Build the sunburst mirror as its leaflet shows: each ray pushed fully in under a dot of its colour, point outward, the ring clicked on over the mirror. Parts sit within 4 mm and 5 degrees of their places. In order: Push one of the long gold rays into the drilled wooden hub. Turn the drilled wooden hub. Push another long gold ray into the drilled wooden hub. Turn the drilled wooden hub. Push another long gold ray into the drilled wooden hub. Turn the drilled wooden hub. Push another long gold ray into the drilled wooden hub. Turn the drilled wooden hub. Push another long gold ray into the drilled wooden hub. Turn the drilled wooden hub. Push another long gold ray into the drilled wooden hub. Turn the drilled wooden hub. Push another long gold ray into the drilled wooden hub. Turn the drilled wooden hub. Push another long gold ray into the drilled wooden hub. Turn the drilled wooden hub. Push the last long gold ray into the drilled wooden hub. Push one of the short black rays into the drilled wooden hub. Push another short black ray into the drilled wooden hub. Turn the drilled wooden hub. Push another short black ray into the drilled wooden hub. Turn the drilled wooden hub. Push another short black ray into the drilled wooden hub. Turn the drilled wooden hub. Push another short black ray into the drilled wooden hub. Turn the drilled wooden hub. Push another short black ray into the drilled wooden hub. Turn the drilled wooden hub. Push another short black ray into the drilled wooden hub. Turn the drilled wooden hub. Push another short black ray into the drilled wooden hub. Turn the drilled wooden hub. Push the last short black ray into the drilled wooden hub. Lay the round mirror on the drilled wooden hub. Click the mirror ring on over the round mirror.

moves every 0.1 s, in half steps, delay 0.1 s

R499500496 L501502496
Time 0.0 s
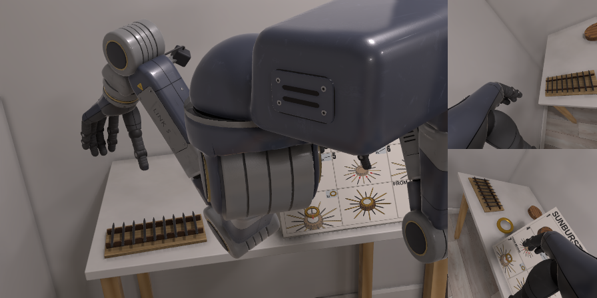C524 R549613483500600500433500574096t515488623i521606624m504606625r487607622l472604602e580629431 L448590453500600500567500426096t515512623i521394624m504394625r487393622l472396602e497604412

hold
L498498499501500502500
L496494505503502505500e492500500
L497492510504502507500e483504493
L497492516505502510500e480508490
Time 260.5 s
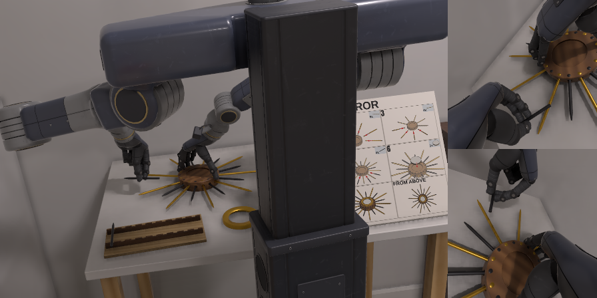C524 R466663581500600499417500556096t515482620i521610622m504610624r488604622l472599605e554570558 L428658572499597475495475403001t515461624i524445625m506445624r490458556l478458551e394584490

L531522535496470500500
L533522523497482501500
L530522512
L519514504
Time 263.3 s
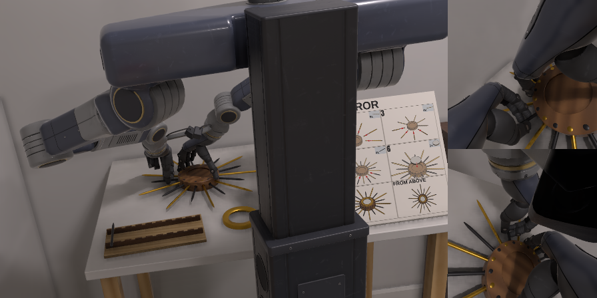C524 R466663581500600499417500556096t515482620i521611622m504610624r488604622l472599605e554570558 L444666578500600500508500400001t515461624i524445625m506445624r490458556l478458551e399596491

Rt497520504i499486505m501494501r501495501
hold
hold
Lt501494498i499504498m500503499
L503498499t500499500i500501500m500501500
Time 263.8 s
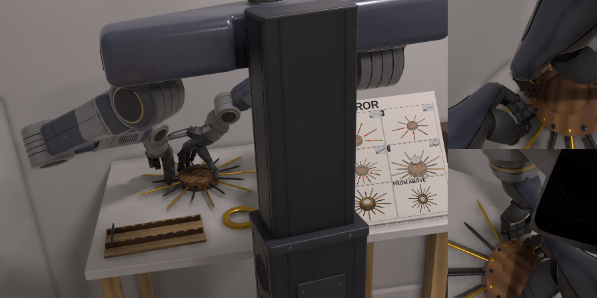C524 R466663581500600499417500556096t515482620i521610622m504610624r488604622l472599605e554570558 L445666578500600500508500400002t515461624i524445625m506445624r490458556l478458551e399596491

Lt500501500i500499500m500499500
Lt500502500i500497500m500498500
Li500498500
hold
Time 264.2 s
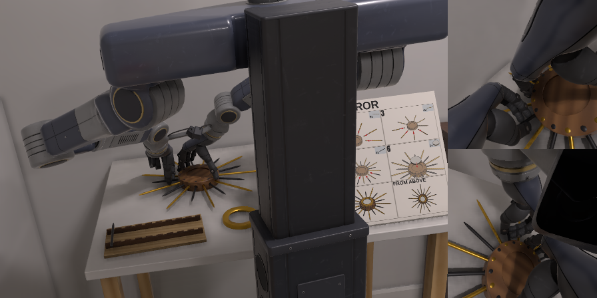C524 R466663581500600499417500556096t515482620i521611622m504610624r488604622l472599605e554570558 L445666578500600500508500400005t515464624i524443625m507443625r490458556l478458551e399596491

L501496498i500499500m500499500r500501502l500501501
L501488498t500501500i500499500m500499500r500503503
L493480496500504500500m500498500r500502506l501502505
L474470490500510500500t500502500i500499500l501501504
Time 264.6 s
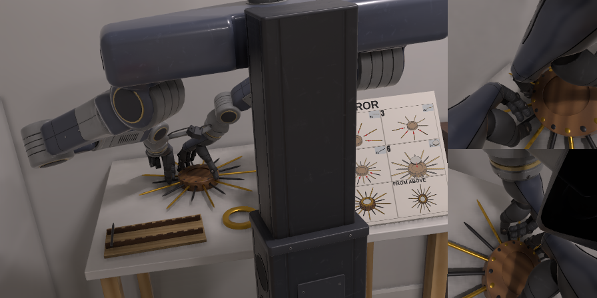C524 R466663581500600499417500556096t515482620i521611622m504610624r488604622l472599605e554570558 L445664578500600500508500400007t515464624i524442625m507442625r490460558l478459552e398595490

L461464480500518500500
L458466469500528500500r500500502l500499503e464444462
Rt499512503i500492503m500496501r500497501 L463472459500534500500m500500501r500500502l500500503e466438458
R503502499t500502500i500499500m500499500r500499500 L470478451500536500500r500500502e472440457
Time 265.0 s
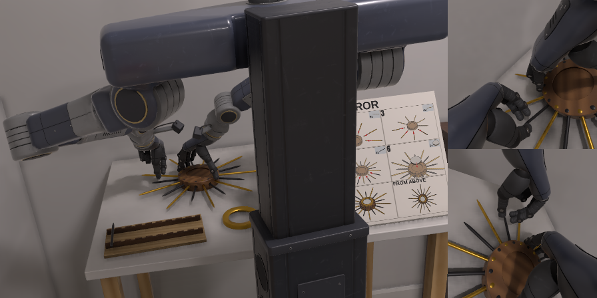C524 R466663581500600499417500556096t515482620i521611622m504610624r488604622l472599605e554570558 L436657573500600500491500400010t515466624i524441625m507441625r490460563l478460556e391584482

R504498497500502500500t500499499i500501499m500501499r500501500l500501499 L475486447500536500500r500500502
R505492496500506500500t500497498i500502498m500502498r500503500l500503498 L479492443500536500500r500500502l500500501
R505488496502516501500t500496498i500503498m500503498r500504499l500505497 L483494440500538500500r500500502
R505490496500534500500t500495497i500508495m500506496r500508495l500509495 L485496437500538500500
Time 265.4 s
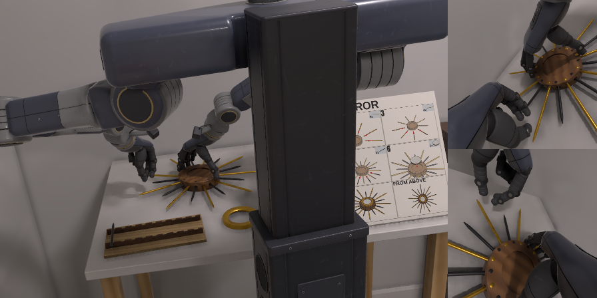C524 R466663580500600499419500559096t515480619i521612621m504612622r487607622l472601604e554569558 L431655562500600500464500407010t515466624i524441625m507441626r490460565l478460559e387575471

R504496497500546500500t502493496i500509494m500509494r500510493l500511493e483514497 L487498438500536500500t500500501l501501501
R501498498500550500500t501495496i500506495m500507495l500510493 L488498439498536499500
R501498498501550498500t499498498i500502498r500508495l500506495 L487498440498538499500
R501500498501550498500l500505496e464512491 L487498440500538500500
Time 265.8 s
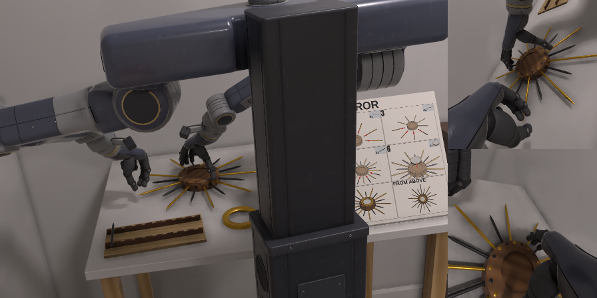C524 R466662580500600499444500583096t517473615i521621615m504621617r487617615l472613596e550573558 L427654548500600500440500420010t514466625i524441625m507441626r490460566l479461560e387579457

R503502499500544500500 L488498439499538502500
R503506499500534500500l499504497 L487498438499538502500
R504510497500522500500i500499500m500499500 L487498438500536500500e506506469
R501508498502510501500 L486498439500536500500e504498472
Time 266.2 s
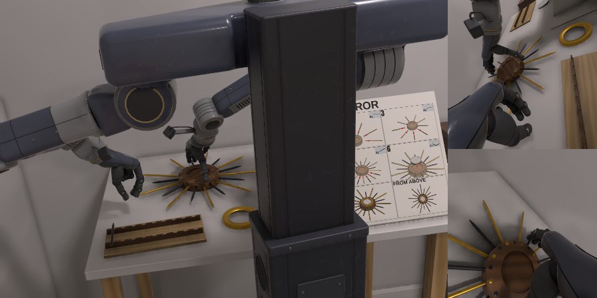C524 R466663580500600500471500596096t515473615i521621615m504621616r487621613l472616593e545575556 L424654535500600501420500440010t514466625i524441625m507441626r490460566l479461560e388582448

R501504498500504500500t500504503i500493505m500493505r500494504l500493506 L486500439499538502500
Rt500512507i500490507m500488508r500489508l501489509 L486500439499538502500
R503500499500502500500i500489508m500488508r500489507l501489509 L486498439498536499500
Rt500509505i500487507m500487505r500488505l501491506 L486500439498536499500
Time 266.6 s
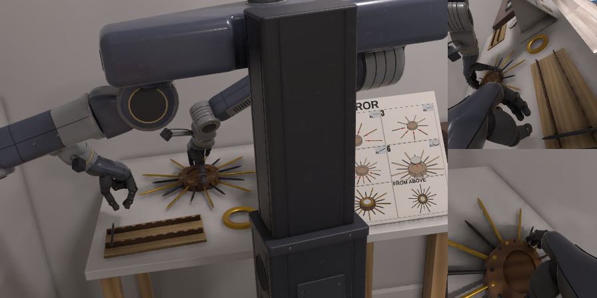C524 R466664580500600500475500597096t515481620i521613621m504612623r487612619l472607600e544576556 L420654520500600501405501467010t514466625i524441625m507441626r490460566l479461560e390582441

Rt500502501i500497501m500499500r500494502l500497502 L486504442499532502500e503490483
Rt501502499i500495501m500499499 L490508449499520502500e504490481
R503502495500500500500t500510502i500495501m500499499 L494508462500510500500
Rt500513503i500493502m500497500 L497506480
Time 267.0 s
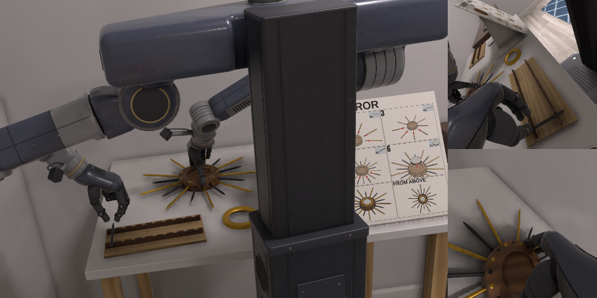C524 R466663580500600501475499597096t515481619i521611622m504611623r487606621l472604602e544576556 L417656510500600501401500484010t514466625i524441625m507441626r490460566l479461560e391581436

Ri499491503m500494502l500499501
Rt500515504i499487505m500490503r500495500l500496502
hold
Rm500491502r500496501
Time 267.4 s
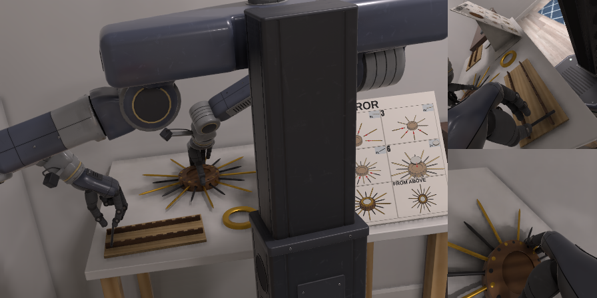C524 R466663580500600501475499597096t515482620i521611622m504610624r487605621l472602604e544576556 L417656509500600501401500484010t514466625i524441625m507441626r490460566l479461560e391581436

Rt499515503i500488504r501496501
L502510501499500502500
L503526504
L503532504500502500500
